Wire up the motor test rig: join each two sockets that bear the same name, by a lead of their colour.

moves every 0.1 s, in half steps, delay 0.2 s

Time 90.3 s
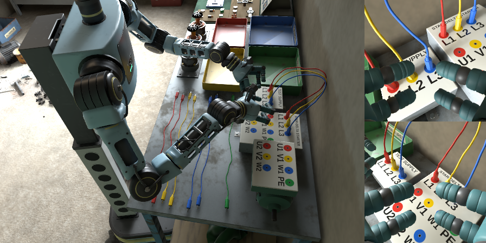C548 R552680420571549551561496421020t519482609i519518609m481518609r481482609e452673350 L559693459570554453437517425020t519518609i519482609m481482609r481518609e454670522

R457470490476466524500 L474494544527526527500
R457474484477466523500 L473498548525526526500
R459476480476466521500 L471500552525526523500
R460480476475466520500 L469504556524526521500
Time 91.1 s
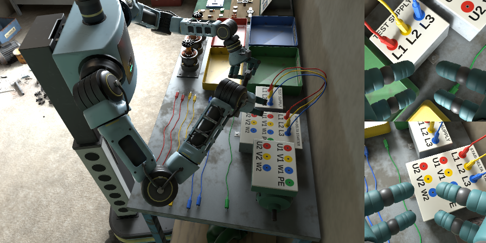C548 R537673415534578553587495451020t519482609i519518609m481518609r481482609e466660339 L549695475537583458413514452020t519518609i519482609m481482609r481518609e461657535

hold
hold
R497498500
hold
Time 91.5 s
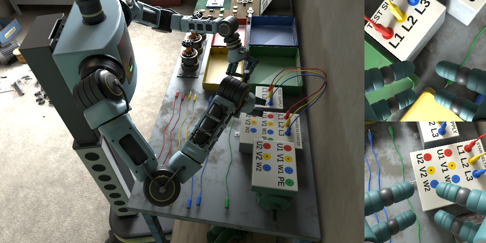C548 R535672413529581550590495457020t519482609i519518609m481518609r481482609e468658337 L547695478532586461411513457020t519518609i519482609m481482609r481518609e462655536

hold
hold
L499500498
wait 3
B498500495
B493501482
B487502465
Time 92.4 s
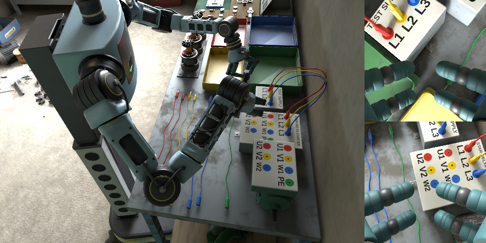C548 R535672413529581550590495457020t519482609i519518609m481518609r481482609e468658337 L547696478532586461411513457020t519518609i519482609m481482609r481518609e462655536

B482503449
B478504440
B477504438
B479503443
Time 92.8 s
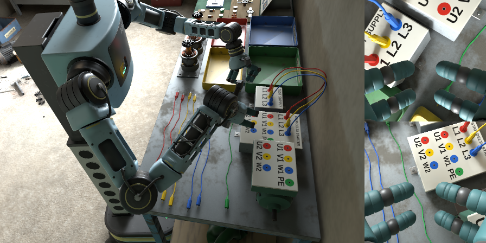C548 R523672397536581546583495445020t519482609i519518609m481518609r481482609e446658332 L545696460526586456406513469020t519518609i519482609m481482609r481518609e468655529

B483503454
B489502471
hold
hold
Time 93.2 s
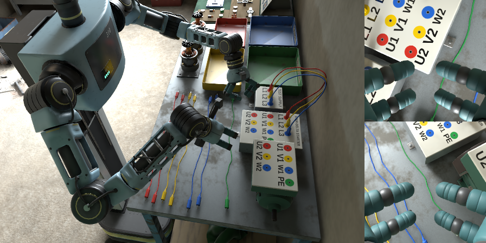C548 R510672384541581541575495434020t519482609i519518609m481518609r481482609e427658329 L539695443520586454403513482020t519518609i519482609m481482609r481518609e473655522

hold
hold
hold
R488498495496494501500 L492500512506504500500
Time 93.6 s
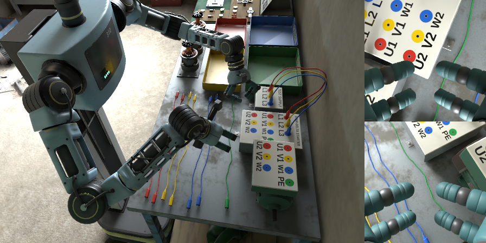C548 R510673384541582540575495434020t519482609i519518609m481518609r481482609e424658329 L540696443519586453402513483020t519518609i519482609m481482609r481518609e474655521

R484500490490488506500 L492506528510508502500
R477506480482480510500 L491514548518514503500
R471514473475474514500 L489520563524518506500
R470524465471470515500 L484526570528520505500
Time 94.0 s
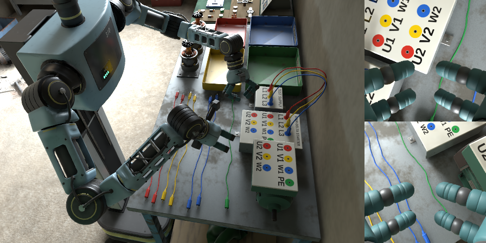C548 R508673382537585538579494438020t519482609i519518609m481518609r481482609e425656328 L539697447517589457402513487020t519518609i519482609m481482609r481518609e474654523

R473532460469470516500 L484530573528522505500
R479544457468470515500 L484534567530522503500
R485556455468470515500 L487538564530522503500
R495570451466470516500 L488542556531520505500
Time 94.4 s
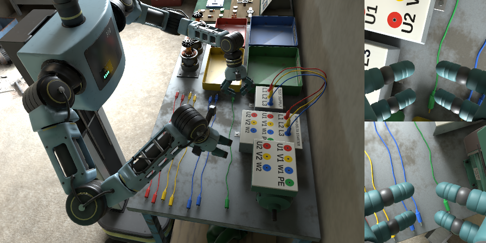C548 R503679375523593528589491455020t519482609i519518609m481518609r481482609e427653326 L536702459510595470401511502020t519518609i519482609m481482609r481518609e473652526

R503584449468472518500 L490546549531520505500
R513598451469472519500 L489548539531520505500
R519608454469474519500t500494500i500506500m500506500r500494500 L491548529529518506500
R524606460475478517500t500484508i500517509m500517509r500483509 L492544515524516506500
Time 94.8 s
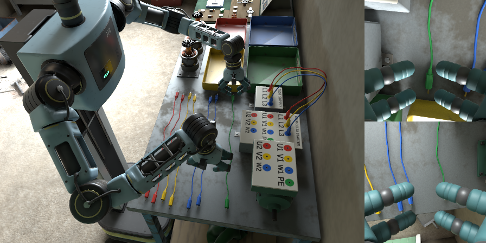C548 R503693366510599512596494473020t519482609i519518609m481518609r481482609e430652327 L534710468504599487401506516020t519518609i519482609m481482609r481518609e474651526

R526596469482484513500t500478519i500523521m500524521r500477521 L494540505518512505500
R521574479490492506500t500483519m500519519 L496528501513506502500
R515550487i500512512m500512512r500488512 L496518498
Rt500496504m500505504
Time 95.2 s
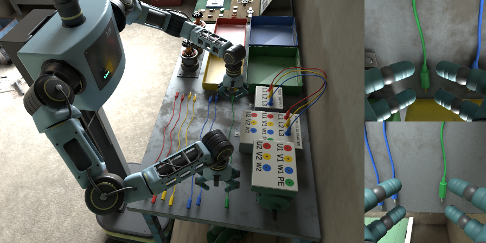C548 R507709360500600502599500483056t519463623i519535623m481536623r481464623e435654331 L533717470500600498403501523020t519518609i519482609m481482609r481518609e476652523

R500508497 L497502500500500500500
hold
hold
hold
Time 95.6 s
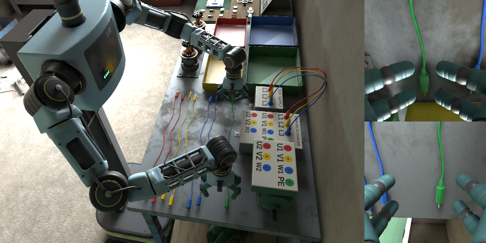C548 R508713359500600500599500484070t519457630i519543630m481544630r481456630e436655333 L533719470500600500403500524020t519518609i519482609m481482609r481518609e476653521

L497498500
R498502501
R501514502500502500500
R504530502500504500500
R504534502
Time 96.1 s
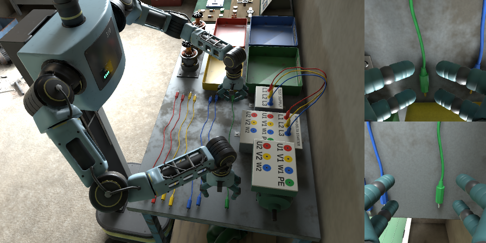C548 R509714359500600500599500484070t519457630i519543630m481544630r481456630e436655333 L533719470500600500403500524020t519518609i519482609m481482609r481518609e476653521

R503532503500502500500
R498524501
R497520500t500502496i500498496m500497496r500502495
R497516500t500506500i500490500m500490500r500509500
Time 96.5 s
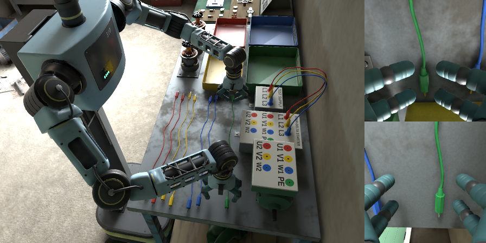C548 R510719359500600500598500482070t519457630i519543630m481544630r481456630e437656336 L533719470500600500403500524020t519518609i519482609m481482609r481518609e476653521

R498514501t500501497i500497495m500497495r500502495
R498514501t500504495i500496496m500496496r500505496
R498514501t500512498i500483497m500483497r500518497
R497512500t500500497i500500495m500500495r500500495
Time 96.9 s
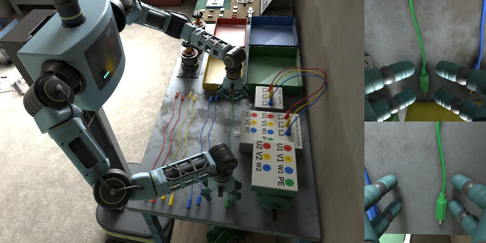C548 R510722359500600500598500482061t519460628i519538627m481538627r481461627e437657336 L533719470500600500403500524020t519518609i519482609m481482609r481518609e476653521

R497514500t500501492i500500492m500500492r500500492
R497518500
R499516498t500507489i500494489m500494489r500506489 L500502500
R499512498t500508494i500493495m500493495r500507495 L503514500500492500500
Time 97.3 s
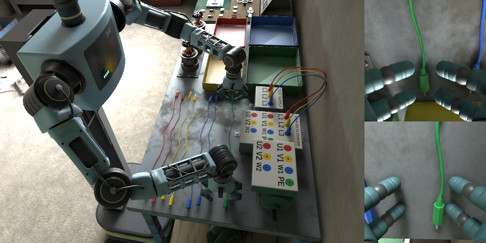C548 R510724359500600500598500482052t519465620i519533620m481533620r481466621e437658337 L533719470500600500403500524020t519518609i519482609m481482609r481518609e476653521

R497510500t500513495i500480492m500480492r500520492 L503528500500486500500
R497506500t500519489i500472482m500472482r500528482 L503536500
Rt500519487i500472478m500472478r500528478 L498534501
R497504500t500502499i500502500m500502500r500498500 L498530501500498500500
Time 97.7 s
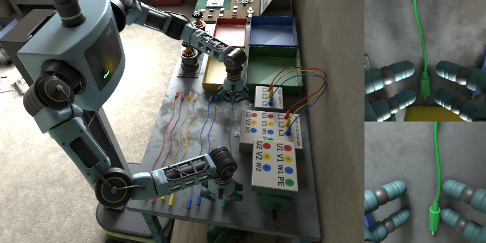C548 R510726359500600500598500482028t519477612i519521612m481521612r481479612e437658338 L534722470500600500402500519020t519518609i519482609m481482609r481518609e476654520

R497504500t500495503m500509505r500491505 L498524501
Rm500511506r500490506
Rm500508504 L497506500
Rm500503501r500498501
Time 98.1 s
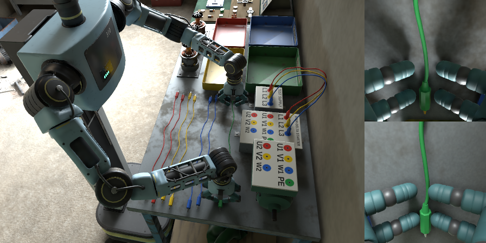C548 R509727359500600500598500482013t519484608i519513607m481515608r481484608e437658338 L534727471500600500402500517020t519518609i519482609m481482609r481518609e476655518

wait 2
Rt500505500i500495500m500496500r500505500 Lt500495500i500505500m500505500r500495500
Rm500495500
Rt500505500i500495500r500505500 Lt500495500i500505500m500505500r500495500
Rt500505500i500495500m500495500r500505500 Lt500495500i500505500m500505500r500495500
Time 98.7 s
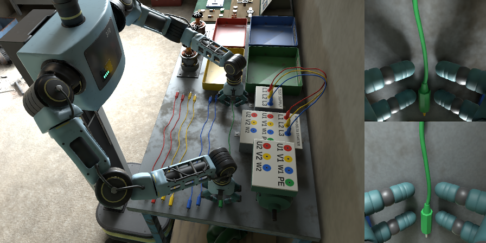C548 R509727359500600500598500482017t519483609i519517609m481518609r481482609e437658338 L534727470500600500402500517018t519517609i519483609m481483609r481517609e475655518

Rt500505500i500495500m500495500r500505500 Lt500495500i500505500m500499500r500501500
Rt500505500i500495500m500501500r500499500 Lt500495500i500505500m500499500r500501500
Rt500505500i500495500m500501500r500499500 Lt500495500i500505500
Rt500505500i500495500 Lt500495500i500505500
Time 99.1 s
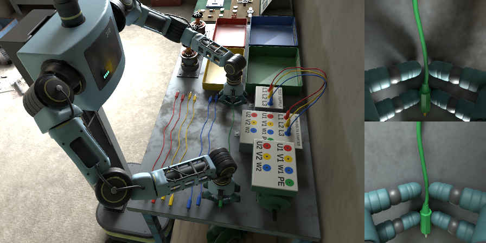C548 R509727359500600500598500482003t519491609i519510609m481513609r481488609e437658338 L534727470500600500402500517003t519509609i519490609m481487609r481513609e475655518

Rt500505500i500495500 Lt500495500i500505500
R498502501t500501499i500499499m500499499r500501499 Lt500499500i500501500
Rt500503497i500495496m500495497r500505497 Lt500497498i500505497m500505498r500496498
Rt500505495i500491493m500491495r500509495 Lt500495495i500508493m500508495r500492495
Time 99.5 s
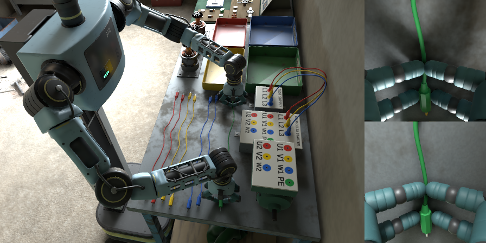C548 R509727359500600500598500482000t519494610i519508610m481514609r481487609e437658338 L534727470500600500402500517000t519506610i519492610m481486609r481514609e475655518

Rt500507495i500489492m500490494r500510494 Lt500493494i500511491m500510493r500490493
Li500510492m500509494r500491494
R497496500 L497496500
R497488500 L497488500i500510493r500492495
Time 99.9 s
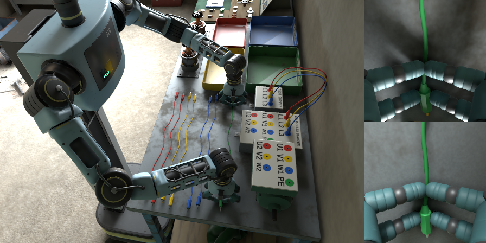C548 R510727359500600500598500482000t519494609i519508609m481512608r481488608e437658338 L534727470500600500402500517000t519505609i519492609m481488608r481512608e475655518

R497474500 L498474501
R497456500 L500456500
R497454500 L498454501
L497468500
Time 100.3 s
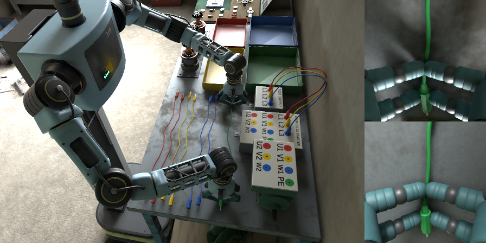C548 R510726359500600500598500482000t519495609i519507609m481512608r481488608e437658338 L534726470500600500402500517000t519505609i519493609m481488608r481512608e475655518

hold
hold
hold
hold
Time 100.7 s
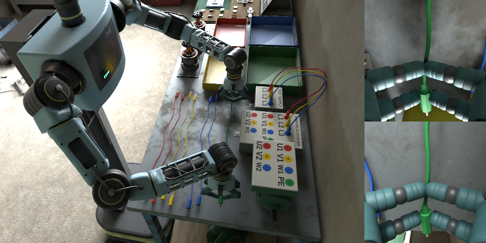C548 R509720359500600500598500482000t519495609i519507609m481512608r481488608e437657336 L534720470500600500402500517000t519505609i519493609m481488608r481512608e476654520

R497498500
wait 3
R494480502502502499500t500509493i500486489m500488491r500513491 L496476501499498498500t500492493i500513489m500512491r500488491
R490460506503504495500t500509492i500485488m500486490r500514489 L493450501496498498500t500491492i500515488m500514490r500487490
R487434509512512487500r500514489 L490420498490494495500r500487490e498476534
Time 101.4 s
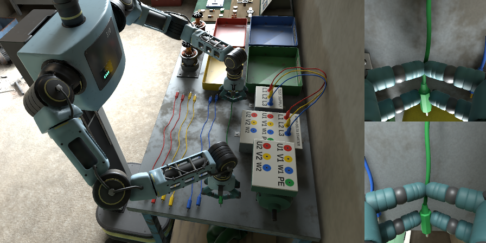C548 R509720359500600500598500482000t519495609i519507609m481512608r481488608e437657336 L534720470500600500402500517000t519505609i519493609m481488608r481512608e476654520

R482416510520520480500t500509492 L489402494483492493500t500490492e496472541
R485402508526526475500e449482454 L491394489476488491500
R490396506529528475500e451478456 L495392483474488491500
R498392504531528475500 L502394477472486490500
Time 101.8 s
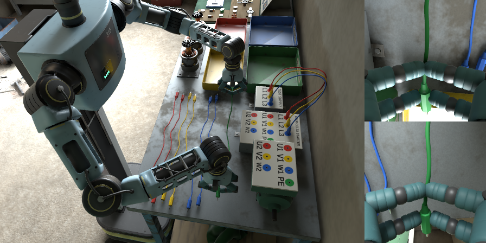C548 R507706361511599509596492472000t519495609i519507609m481512608r481489608e430655329 L532704469504600492401505513000t519505609i519493609m481489608r481511607e475649527

R504390502533528477500 L506398471471484488500i500515487
R513386497534528478500 L512404463468482488500
R519384494534528478500 L517410456465480488500
R527384492533526479500 L522418449464478486500
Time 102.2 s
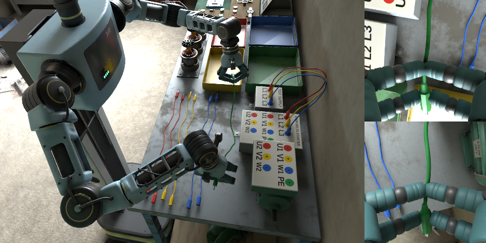C548 R508690362526594522589486456000t519495609i519507609m481512608r481489608e424652324 L533688465512597478401513503000t519505609i519493609m481489608r481511607e474646531

R535386491533526479500 L527426442464476486500
R540392489533526479500 L530436437463474485500
R545398485531528478500 L533448434464472483500
R546408483528528478500 L533460434464472483500
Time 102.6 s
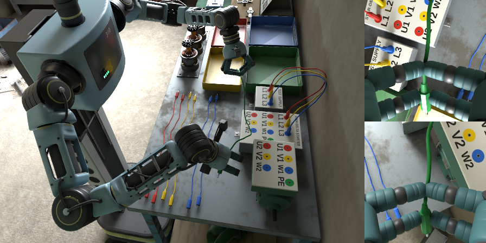C548 R513670361541585534579486440000t519495609i519507609m481512608r481489608e422649322 L538674456523589461403520487000t519505609i519493609m481489608r481511607e474646531

R549416483526528475500 L533470431466472482500
R551428482524528473500 L533478431464472481500
R552436481523530472500 L534486430464472481500
R552448481522530470500 L533496431464474481500
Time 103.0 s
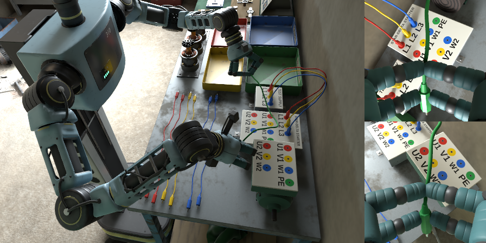C548 R522654358557572539566488426000t519495609i519507609m481512608r481489608e424649322 L545667444539577449409524466000t519505609i519493609m481489608r481511607e475649527

R551456482521532469500 L531504433467476481500
R551466482519532467500 L530512437469478479500r500487490
R549476483519532467500 L528516438469482479500
R548486485516532467500 L527522439469486479500
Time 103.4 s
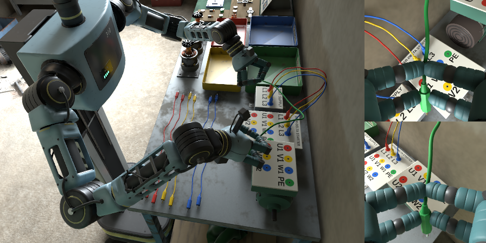C548 R534644354577553535547489413000t519495609i519507609m481512608r481489608e425652325 L552666430557558442419525446000t519505609i519493609m481489608r481511607e473658518

R549494486516532467500 L524526442467488481500
R548504488516532467500 L521534442467490481500
R548514488517532464500 L519540443466492479500
R548526488517532464500 L518546444466494479500
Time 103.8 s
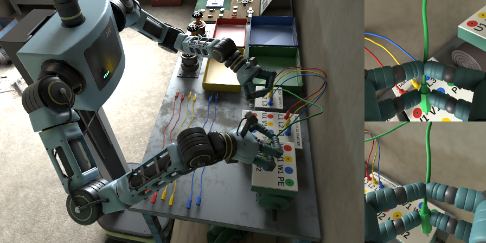C548 R542642351589537526531492405000t519495608i519507609m481512608r481489608e425657329 L557669421566542438426523437000t519505609i519493609m481489608r481511607e470663511

R548538488517532464500 L515552447463496479500
R548554488515530466500 L511562448460494479500
R545568490515526468500 L505570451460492479500
R539580495513520475500 L499570456467492484500
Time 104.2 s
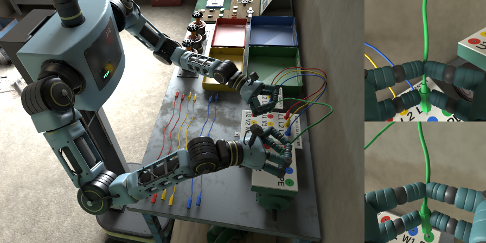C548 R551646348598515511512498401000t519495608i519507609m481512608r481489608e426665339 L561676411572520434431517430000t519505609i519493609m481489608r481511607e465670501

R531582496510514484500 L494568463477492489500
R520570498505508490500 L492552475
R513550499 L492536485
R504528502 L495518494
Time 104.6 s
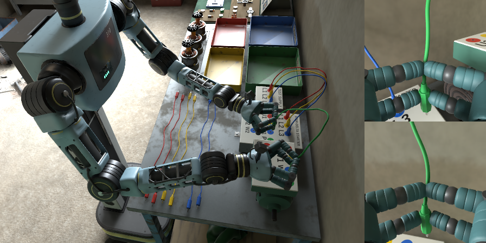C548 R558658346600501501501505400000t519495608i519507609m481512608r481489608e427672351 L562687403576501435435509424000t519505609i519493609m481489608r481511607e461673488

hold
hold
hold
R498498501
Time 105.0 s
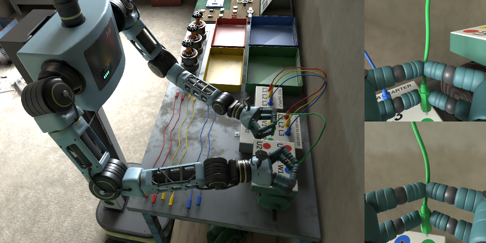C548 R559664346600500500500505400000t519495608i519507609m481512608r481489608e428672352 L561691402576500436436509424000t519505609i519493609m481489608r481511607e461673484

hold
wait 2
R498496504
L498498504
hold
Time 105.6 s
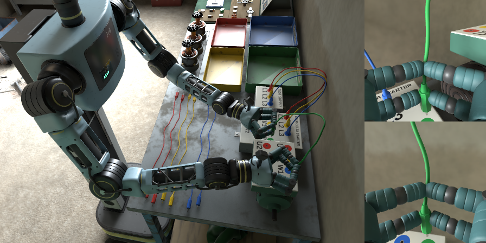C548 R559664346600500500500505400000t519495608i519507609m481512608r481489608e428672352 L561691402576500436436509424000t519505608i519493609m481489608r481511607e461673484

R498498501
hold
hold
hold
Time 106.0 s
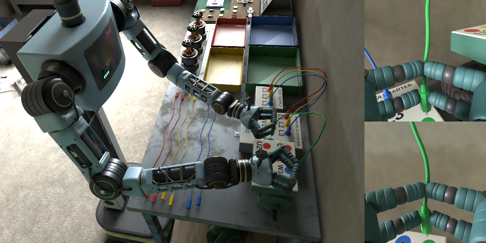C548 R559663346600500500500505400000t519495608i519507609m481512608r481489608e428672352 L561691402576500436436509424000t519505608i519493609m481489608r481511607e461673485

hold
R498510501500500503500 L498510501498500501500
R498520501500500506500 L498520501498500504500
R498526501 L498526501
R498524501 L498522501
R497520500 L498520501
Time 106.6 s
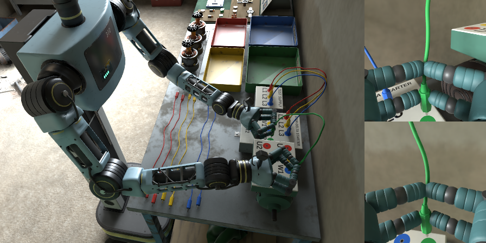C548 R559665346600501500500505400000t519495608i519507608m481512608r481489608e428672352 L561693402576501436436508424000t519505608i519493609m481489608r481511607e461673484

R496516501 L497516503
R497512503 L497514503
R497510503 L497510503
R498506501 L498506501
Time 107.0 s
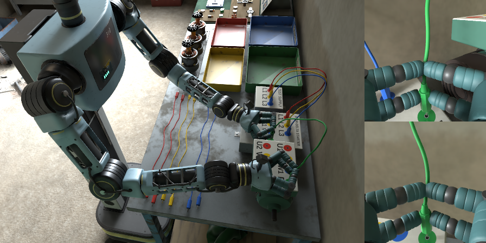C548 R559669346600502500500505400000t519495608i519506608m481512608r481489608e428672352 L561697402576501436436507424000t519505608i519493609m481489608r481511607e462672483

hold
hold
hold
hold
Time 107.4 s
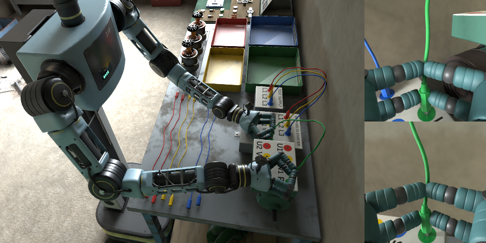C548 R559670346600502500500505400000t519495608i519506608m481512608r481489608e428672351 L561698402576501436436508424000t519505608i519493609m481489608r481511607e463672483

R500508503t500511490i500483484m500484486r500517485 L497508500t500489490i500517483m500516486r500484487
R500514503t500516484i500477474m500478476r500523476 L499514498t500484484i500523473m500522477r500478477
R501520502t500517482i500476471m500476473r500524473 L500520500t500483482i500524470m500523474r500477474
R503522500 L502522499
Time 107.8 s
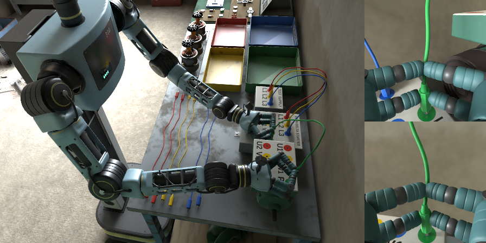C548 R559670346600502500500505400000t519495608i519506608m481512608r481489608e428672351 L561698402576501436436508424000t519505608i519493609m481489608r481511607e463671483

R504524502 L500526500m500523474
R504528502 L502528499r500478475
Ri500477472m500478475r500523475 L503528500
R506518500m500477474r500523474 Lr500479476
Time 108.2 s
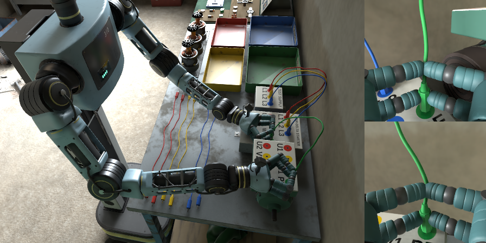C548 R559672346600502500500505400000t519496608i519505608m481510607r481491607e428671351 L561699402576500435436508424000t519505608i519493609m481489607r481510607e464670481

Lm500523474
hold
hold
hold
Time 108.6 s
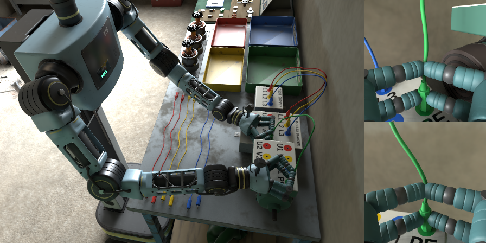C548 R559673346600502500500504400000t519495608i519505607m481510607r481491607e429671350 L561700402576501435436508424000t519505608i519493609m481489607r481509606e465670480

hold
R507518502
hold
hold
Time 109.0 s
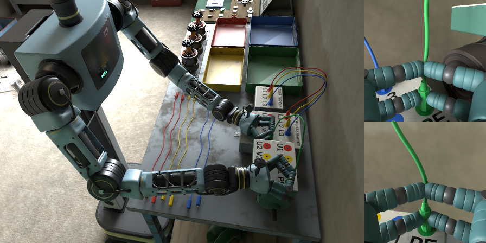C548 R559673346600502500500504400000t519495608i519505607m481510607r481491607e429671350 L561700402576501435435508424000t519505608i519493609m481489607r481509606e465670480

R507510502 L503510500
R507502502m500477475r500522475 L503502500m500523475r500479477
R506500500t500511488i500483482m500482483r500517483 L503500500t500489488i500519479m500518483r500484484
Rt500498496i500498495m500495495r500504495 Lt500502496i500504493m500505495r500496496
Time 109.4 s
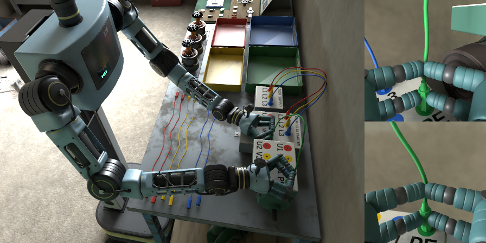C548 R559673346600502500500504400000t519495608i519505607m481510607r481491607e429671351 L561700402576501435435508424000t519505608i519493609m481489607r481509606e465670481

Rt500488500i500511501m500506501r500493501 Lt500512500i500491499m500494501r500507502
Rt500487501i500514502m500508502r500491502 Lt500513502i500488501m500492502r500509503
Rt500488502i500514503m500509503r500491503 Lt500511503i500486503m500492503r500509503
Rt500495502i500507502 Lt500505501i500493502m500495502
